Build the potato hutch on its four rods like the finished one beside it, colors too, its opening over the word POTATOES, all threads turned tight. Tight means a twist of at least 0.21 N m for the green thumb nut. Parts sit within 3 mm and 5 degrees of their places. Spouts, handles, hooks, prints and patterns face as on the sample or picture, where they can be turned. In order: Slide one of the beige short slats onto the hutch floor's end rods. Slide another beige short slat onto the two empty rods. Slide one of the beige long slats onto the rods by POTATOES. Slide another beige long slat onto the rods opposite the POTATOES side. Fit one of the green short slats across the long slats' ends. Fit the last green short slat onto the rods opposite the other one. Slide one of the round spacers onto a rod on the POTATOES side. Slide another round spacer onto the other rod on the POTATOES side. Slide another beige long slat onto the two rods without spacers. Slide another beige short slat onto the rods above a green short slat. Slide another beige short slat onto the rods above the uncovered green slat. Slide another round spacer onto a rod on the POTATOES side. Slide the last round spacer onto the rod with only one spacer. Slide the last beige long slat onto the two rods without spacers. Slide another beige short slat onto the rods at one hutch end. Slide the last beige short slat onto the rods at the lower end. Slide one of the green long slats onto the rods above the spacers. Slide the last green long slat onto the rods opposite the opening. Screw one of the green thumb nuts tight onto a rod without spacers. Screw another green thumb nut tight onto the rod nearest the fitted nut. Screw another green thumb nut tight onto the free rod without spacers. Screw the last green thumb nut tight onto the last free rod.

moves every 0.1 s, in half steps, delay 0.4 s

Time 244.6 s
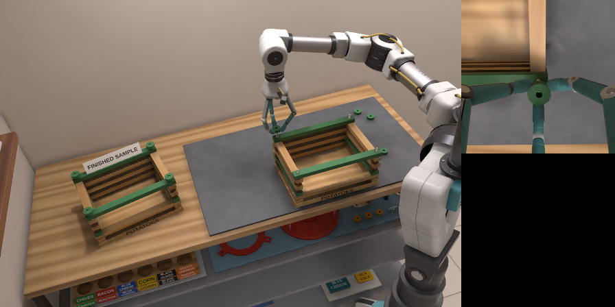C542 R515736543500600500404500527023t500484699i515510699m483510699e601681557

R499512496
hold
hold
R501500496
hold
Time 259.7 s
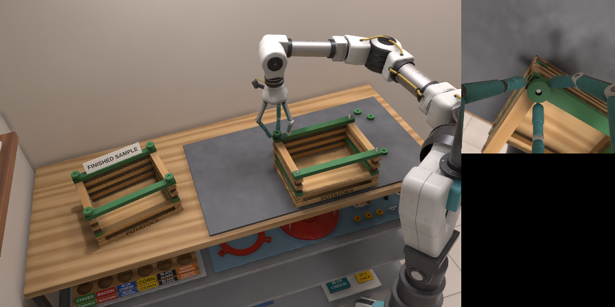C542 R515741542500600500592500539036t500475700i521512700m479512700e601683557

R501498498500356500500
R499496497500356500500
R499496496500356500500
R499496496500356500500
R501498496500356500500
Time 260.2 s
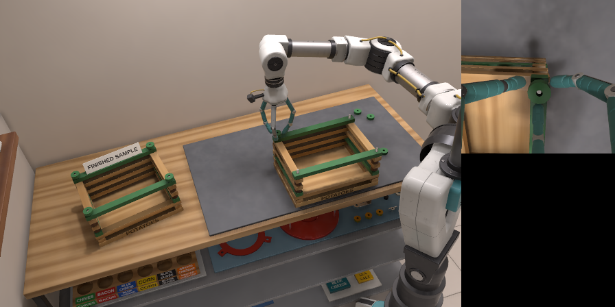C542 R515741542500600500513500599036t500475700i521512700m479512700e601684557

R501498496500356500500
R501498498500382500500
R501498498500426500500
hold
hold
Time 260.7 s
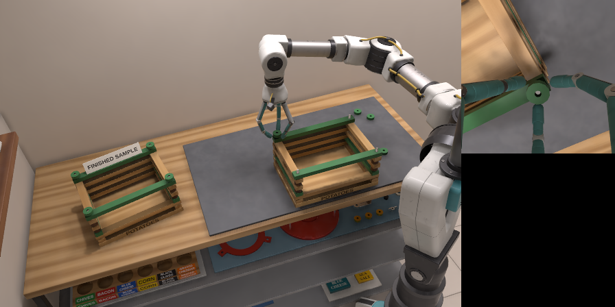C542 R515741542500600500421500561036t500475700i521512700m479512700e601684557

hold
hold
R499498496500502500500t500504500i497499500m504498500
R499498496500504500500t500506500i495497500m506497500
R499498496500506500500t500506500
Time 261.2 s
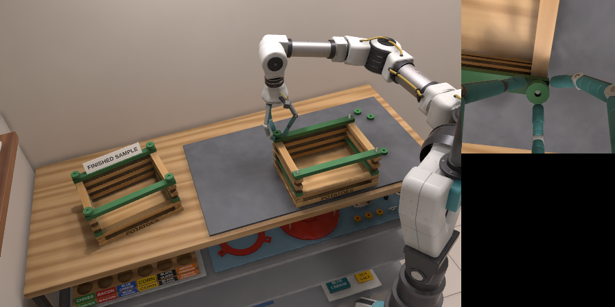C542 R515741542500600500401500513036t500475700i521512700m479512700e601684557

R501498498500506500500t500506500i495497500m501499500
R501498498500506500500t500501500i495497500m501499499
R501498498500512500500t500505498i495497498m507496497
R499498497500550500500t500512496i486492494m517490494
R501498498502592501500t500516494i481490492m521487492
R501496496502624501500
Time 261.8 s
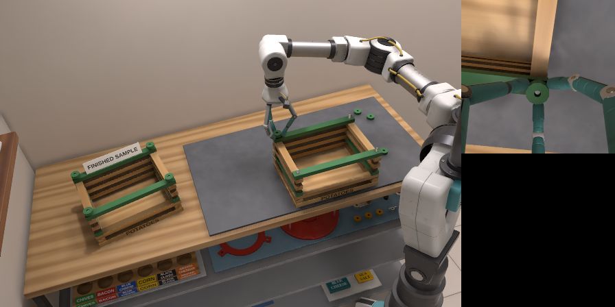C542 R515741542500600500401500515026t500481700i517509700m483510701e601684557

R499496496500638500500i480491493m518486493e500496500
R499496496500642500500m517485493
R499496496500644500500
R501496496500644500500
R501496496500644500500
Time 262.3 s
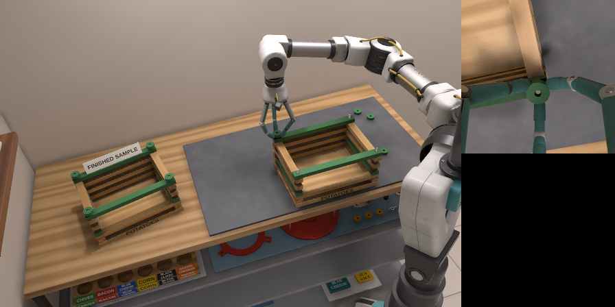C542 R515741542500600500416500555023t500483699i516508699m485511699e601684557

R501496496500644500500
R501496496500644500500i479489492m519484492
R501496496500644500500t500517494i477487490m521482490
R502496494500644500500t500519494i474486489m524481489e502496501
R502496494500644500500t500520493i473485488m524480488
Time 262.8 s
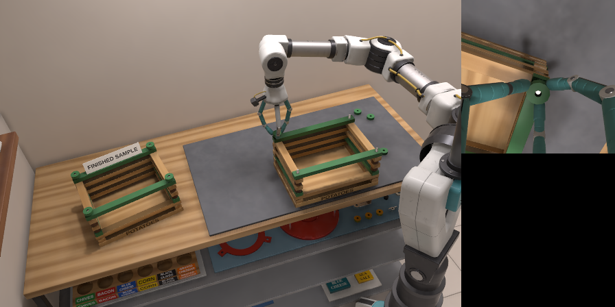C542 R515741542500600500504500600023t500483699i516509699m485511700e601684557

R500496494500644500500
R500496494500644500500
R500496494500644500500
R500496494500644500500
R500496494500644500500
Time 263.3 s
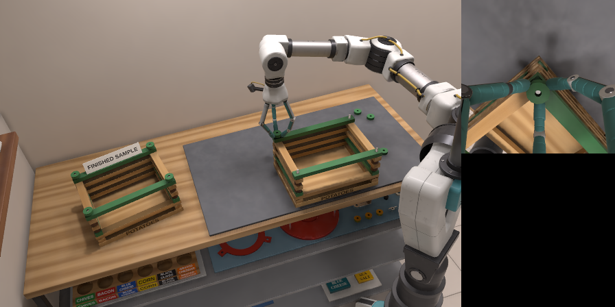C542 R515741543500600500588500548022t500483699i516509699m486510699e602683557

R499496496500644500500
R499496496500644500500i472487488m522480489
R499496496500644500500e500494500
R499496496500644500500
R498496495500644500500
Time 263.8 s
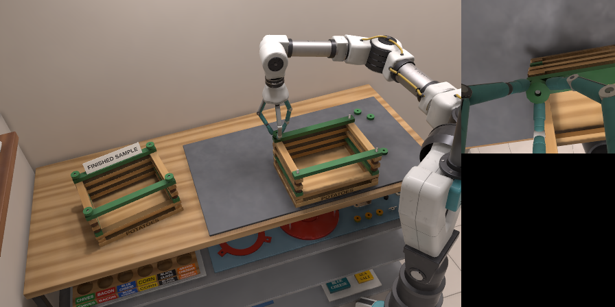C542 R515741542500600500586500448022t500483699i516508699m486510699e602683557

R498496495500644500500
R499496496500644500500
R499496496500644500500
R499496497500644500500
R499496497500636500500i475486489
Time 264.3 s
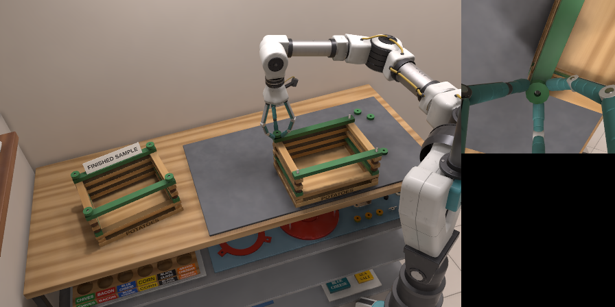C542 R515741542500600500499500400022t500482699i515509699m485509699e602682557

R499496497500598500500
R499496497500554500500
hold
hold
hold
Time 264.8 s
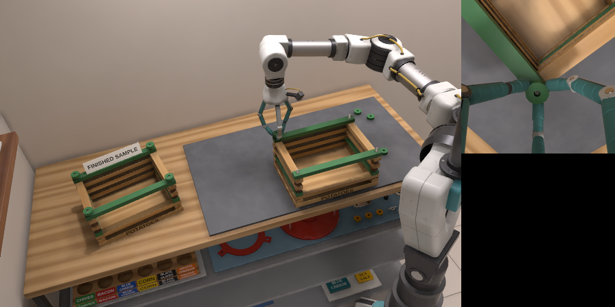C542 R515741542500600500414500449022t500482699i515509699m485509699e602682557

R501496496
Rt500511497i487493495m512490495
R501496496500498500500t500499500i500500501m501500500
R501496496501494498500i501500500m499500500
R501496498501492498500t500498500i501501500m499501500
R501498498500466500500t500498500i501501499m499500500
R501498498500426500500t500498500i502501500m498501500
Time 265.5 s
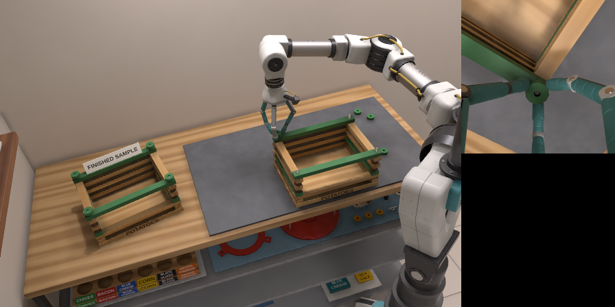C542 R515741542500600500404500470023t500482699i515508699m484509699e602682557

R501498496500388500500t500497500i503501500m497501500
R499498496500366500500t500498500i503501500m497502500
R499498496500358500500e500500500
R499498496500356500500t500499500i502501500
R501496498500356500500i501501500
